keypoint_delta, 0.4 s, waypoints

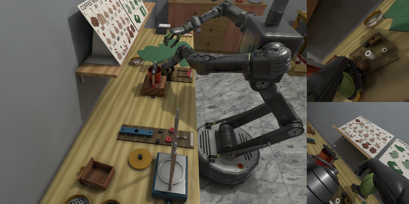R 107 539 1196, -47 87 -17, -82 -50 -29, 31, tips 15 24 124, 23 70 125, 6 70 125, -10 40 66, -21 39 60. L 92 745 1133, -3 99 -11, 100 3 1, 2, tips 18 -33 106, 19 -58 108, 6 -43 66, -10 -40 58, -21 -40 53. Base. Camera 760, 0 66 75, 100 0 0

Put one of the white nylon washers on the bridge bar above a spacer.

R501500500503503501496498498t500499500i500500500m500501500r500500500l500500500 L500468493496501500505501500t500498499i501504498m500499499r499499499l500499499 B500500500
